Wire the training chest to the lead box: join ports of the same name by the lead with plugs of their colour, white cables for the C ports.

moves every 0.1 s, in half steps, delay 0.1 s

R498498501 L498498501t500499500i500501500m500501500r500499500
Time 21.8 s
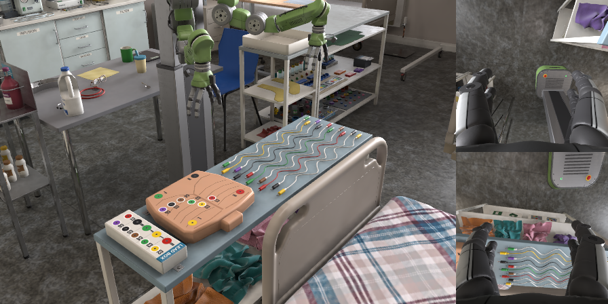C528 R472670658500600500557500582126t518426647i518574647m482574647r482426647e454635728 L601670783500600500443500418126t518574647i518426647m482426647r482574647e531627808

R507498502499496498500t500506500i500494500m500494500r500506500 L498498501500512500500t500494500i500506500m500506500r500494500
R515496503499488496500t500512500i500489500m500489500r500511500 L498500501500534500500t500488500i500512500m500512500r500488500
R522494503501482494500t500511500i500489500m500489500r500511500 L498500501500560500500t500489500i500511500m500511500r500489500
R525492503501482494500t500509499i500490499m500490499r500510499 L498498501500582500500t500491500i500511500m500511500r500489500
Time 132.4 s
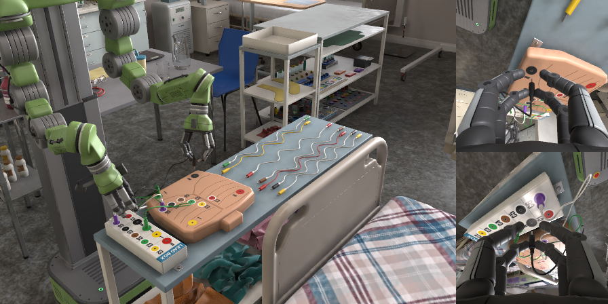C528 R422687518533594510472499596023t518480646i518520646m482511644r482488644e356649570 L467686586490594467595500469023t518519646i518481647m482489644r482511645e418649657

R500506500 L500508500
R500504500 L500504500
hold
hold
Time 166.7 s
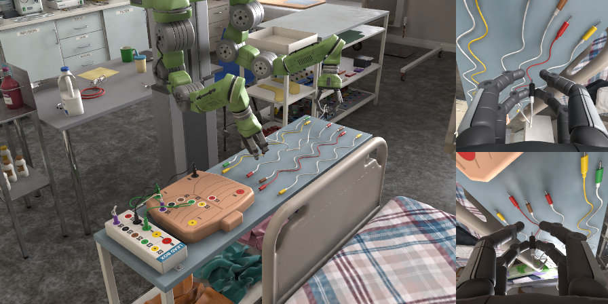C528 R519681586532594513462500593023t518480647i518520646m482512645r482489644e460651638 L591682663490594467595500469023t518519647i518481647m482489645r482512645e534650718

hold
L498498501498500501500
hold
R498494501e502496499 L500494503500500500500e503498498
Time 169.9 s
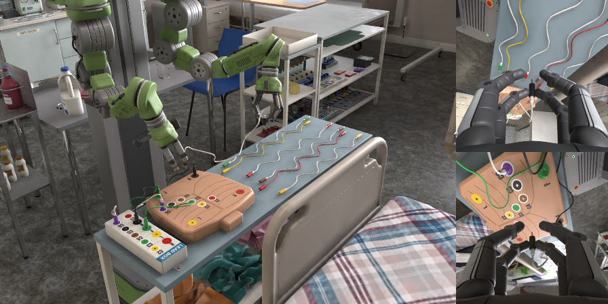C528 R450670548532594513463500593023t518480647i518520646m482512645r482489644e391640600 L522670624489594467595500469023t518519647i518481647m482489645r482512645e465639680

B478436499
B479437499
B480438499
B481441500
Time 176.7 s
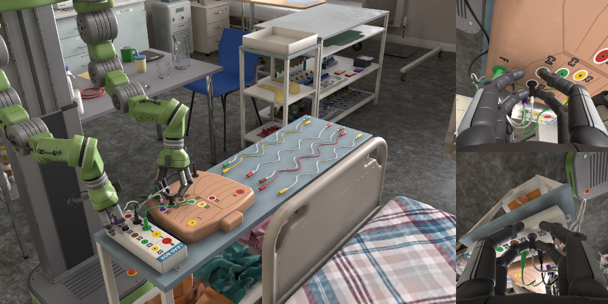C528 R415695509518598509462498592023t518480647i518520646m482512645r482490644e347646554 L451695545493597475595499469023t518519647i518481647m482490644r482512644e408644621

R498500501t500501500m500502502r500496503 L498502501t500499500i500502499m500497502r500503502
R498498501t500506498i500492498m500496499r500502500 L498500501t500494498i500509497m500503499r500496499
R500498503t500512495i500483493m500486494r500512495 L500500503t500488495i500517493m500512495r500487495
Rt500517493i500477490m500478489r500521490 Lt500484493i500523490m500521490r500479490
Rt500497502i500504502m500506501r500494501 L498496501t500503502i500494503m500494502r500505502
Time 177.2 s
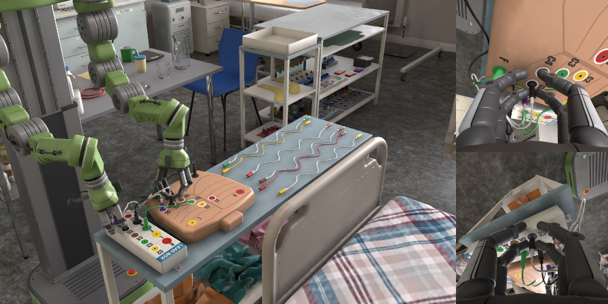C528 R415695509517598509462498592003t518489643i518508642m482511645r482489645e347646554 L451695545493597476595499469002t518510643i518493642m482489645r482512645e408644621

R498494504m500508502r500493502 L498494501m500493502r500506502
R500488503498502501500i500511505m500508502r500492502 L497490500504500499500m500492502r500507502
R501482502r500496501 L499484498510500497500m500496501r500503501
R501482502497500500500m500501500r500500501 L499482498510500497500m500499500
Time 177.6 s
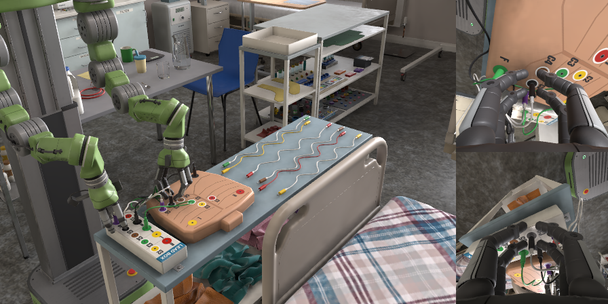C528 R415693509517598509463498593015t518484646i518515646m482518647r482482647e347645554 L451694545493597478595500469016t518516646i518484646m482483647r482517647e409642619

R500486503496500501500m500499500r500502500 L499486498509500498500m500501500r500499500
R500490503m500498500 L499490498
hold
L498498501502500499500
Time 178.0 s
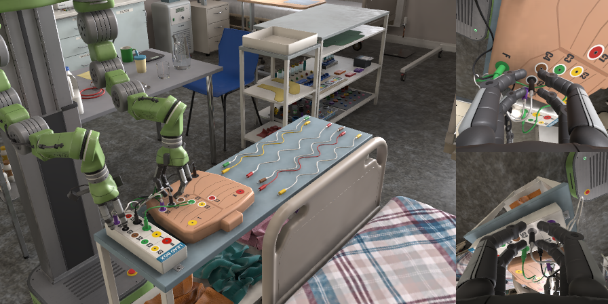C528 R415691509516598507463500593016t518484646i518516646m482517647r482483647e347644555 L451691544495598483595500469017t518516646i518483647m482483647r482517647e409640617

hold
hold
hold
hold
hold
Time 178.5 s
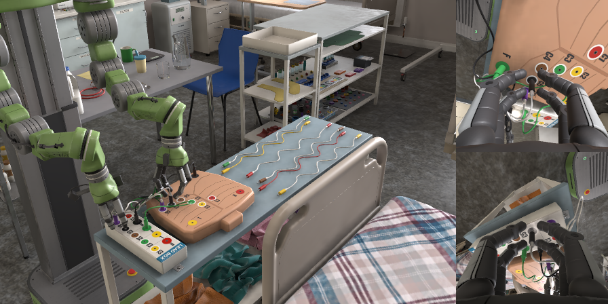C528 R415691509516598507463500593016t518484646i518516646m482517647r482483647e348644555 L451691544495599484595500469017t518516646i518483647m482483647r482517647e409640617

L500498503
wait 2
L498498501
hold
Lt500504500i500497500m500509500r500491500
Lm500518492r500482492
Lm500518492r500482492
Lm500518491r500482491
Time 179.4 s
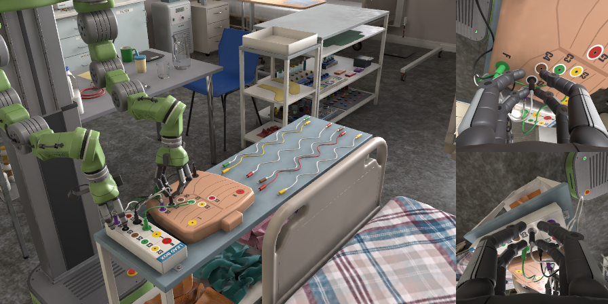C528 R415691509516598507463500593016t518484646i518516646m482517647r482483647e348644555 L451691544495599484595500469023t518519646i518481647m482490645r482510645e409640617

Lm500517491r500483491
hold
Lr500483491
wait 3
Rt500497500i500503500m500482492r500518492
hold
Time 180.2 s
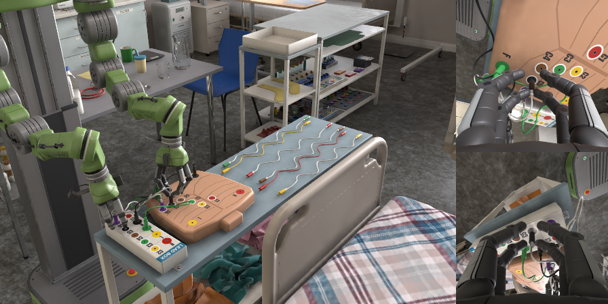C528 R415691509516598507463500593018t518483646i518517646m482513645r482487645e348644555 L451691544495599484595500469024t518520646i518481647m482491644r482509644e409640617

Rm500482491r500518491
Rm500483491r500517491
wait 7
R498496501
hold
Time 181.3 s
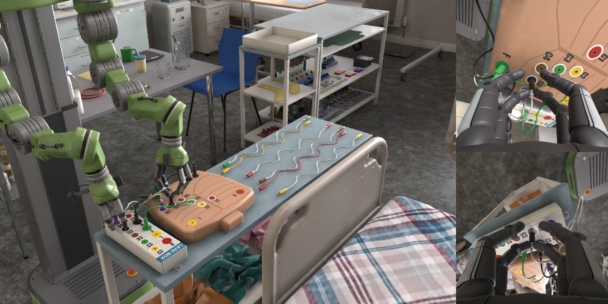C528 R415691509516598507463500593022t518481646i518519646m482509643r482491644e348644555 L451691544495599484595500469024t518520646i518481647m482491644r482509644e409640617

hold
R500498503 L497504502498502501500
R498502504 L497508502
R498506504 L498508504
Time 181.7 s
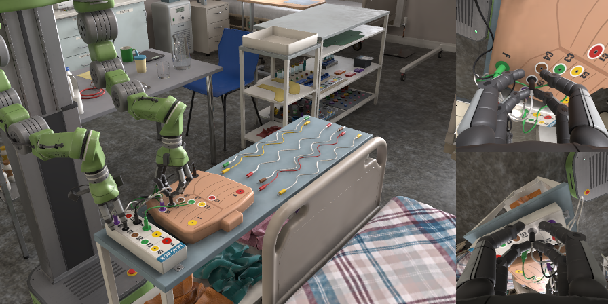C528 R415691510516598507463500593022t518481646i518519646m482508643r482491643e347645555 L451691544495598483595500469024t518520646i518481647m482491644r482509644e409640617

R497512502 L498510504
R497516502 L498514504
R497520502 L498518504
R497526502r500514493 L498524504
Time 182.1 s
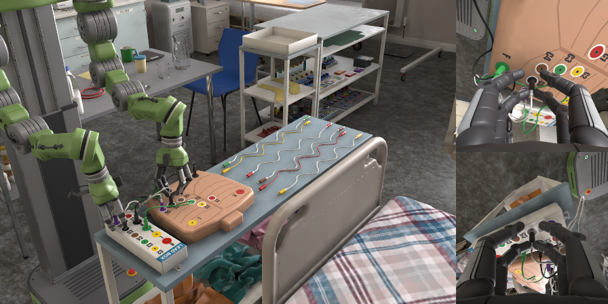C528 R415692510517598506463501593022t518481646i518519646m482509643r482491643e347645555 L451692544495598482595499468024t518520646i518481647m482491644r482509644e409641617

R495528504r500514494 L497526502
R495526504m500487494 L497522502r500486493
R497522502 L496522505m500513494
Lr500485494
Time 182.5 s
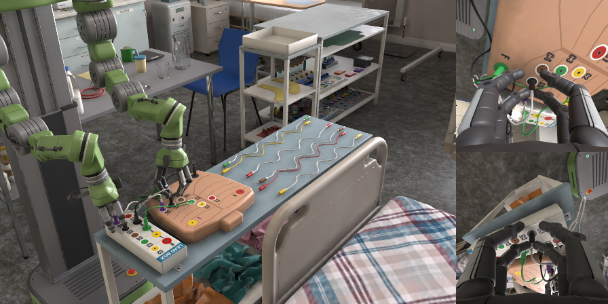C528 R415693510518598506463501593022t518481646i518519646m482508643r482491643e347646555 L451693544495598482595499469024t518520646i518481647m482492643r482510643e409641617

Lm500512495
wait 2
R498508504t500501500i500499500m500506504r500493504 L498506504i500501500m500493504r500506504
R500494503t500506498i500491497m500499501r500500501 L498496501t500494498i500509497m500501501r500499501
R501492502r500501501 L500494500r500498500
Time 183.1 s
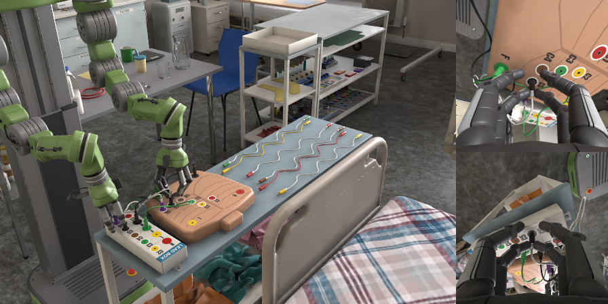C528 R415693510518598506463501593022t518481646i518519646m482509643r482491643e347646555 L451693544495598482595499469024t518520646i518481647m482491644r482510644e409641617

Rt500505498i500493498m500496499r500504499 Li500508498m500504499r500496499
Rt500498501i500504502m500507502r500494502 Lt500498500i500504499m500505499r500496499
R495494504t500497502m500508503r500492503 L498492504t500502502i500495502m500493502r500508502
R491482502m500508502r500492503 L500474510m500491502r500509502
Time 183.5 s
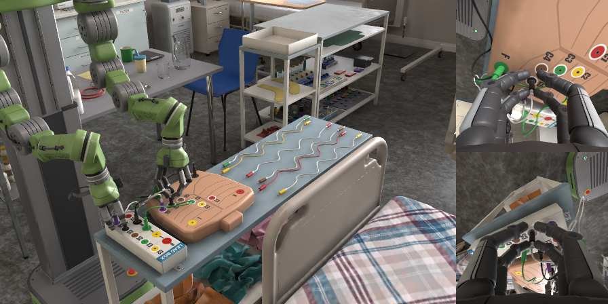C528 R415692510516598507463500593012t518485645i518513645m482513646r482487645e347645555 L451692544494598483595500468008t518514645i518490644m482490645r482511645e409640617

R488466497m500502501r500497501 L505454519r500508502
R478452494 L511440537498500501500m500498500r500502501
R468446491500500497500r500501499 L518436557497500502500i500499501r500499500
R456448488502500496500 L525448576494500502500
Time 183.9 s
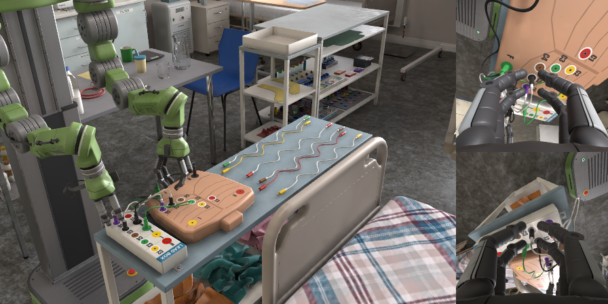C528 R412686509516598507463500593017t518484647i518516646m482517647r482482647e346643555 L452684548494598483595500468016t518516646i518484646m482482647r482518647e410638620

R442454484502500496500m500499499 L529468591494500502500m500501500
R433466481502500493500 L531480597492500503500
R427478480504500492500 L534484597492500503500
R424482480504500492500 L534486597492500503500
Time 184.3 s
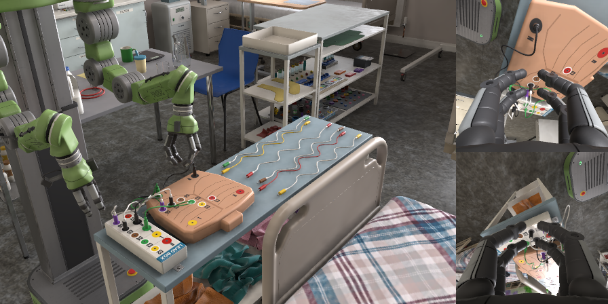C528 R399675505522597508463501593017t518483647i518516646m482516646r482483646e337640555 L460675569493597476595500469017t518517647i518484647m482483646r482517647e408637634

R426482479504500492500 L533486596492500503500
R426484479504500492500e464484502 L534486597492500503500e501498522
R428486482504498492500 L533486596492500503500
R437488483505500494500 L530488585494500502500
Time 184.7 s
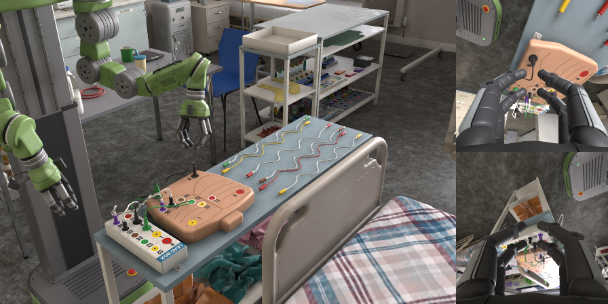C528 R382671500529595511463501593017t518483647i518516646m482516646r482483646e328638557 L468671590490595470595500469017t518517647i518484647m482483646r482517647e408637643

R449488486504500495500 L525492572497500502500
R471492492 L514494542498500501500
R489498498
L498500501
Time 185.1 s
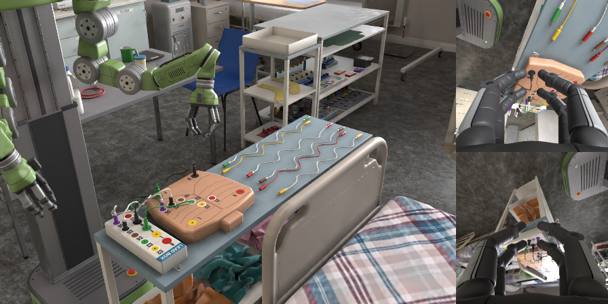C528 R374669497532594513463500593017t518483647i518516646m482516646r482483646e326636556 L472670602489594467595500469017t518517647i518484647m482483646r482517647e409635646

hold
hold
hold
R500500503
R498502501
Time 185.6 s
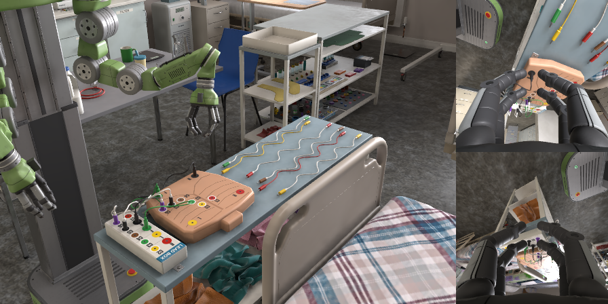C528 R374670497532594513463500593017t518483647i518516646m482516646r482483646e326636557 L472670602489594467595500469017t518517647i518484647m482483646r482517647e409635646

hold
hold
hold
B501502500
B502506500
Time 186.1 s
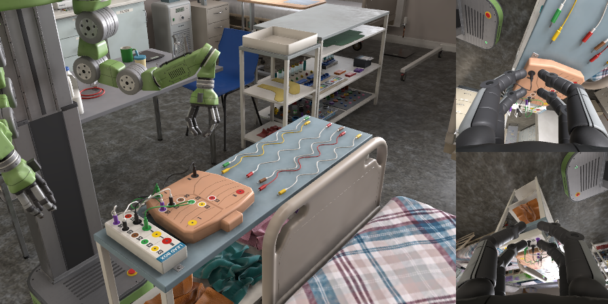C528 R374670497532594513463500593017t518483647i518516646m482516646r482483646e326637557 L472670602489594468595500469017t518517647i518484647m482483646r482517647e410635646

B504512500
B506519500
B508527500
B510533500
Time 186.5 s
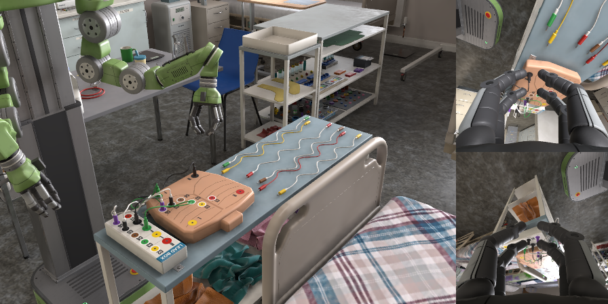C528 R379670500532594513463500593017t518483647i518516646m482516646r482483646e333637561 L477669605490594468595500469017t518517647i518484647m482483646r482517647e417635650

B512538500
B514543501
B516548501
B517552500
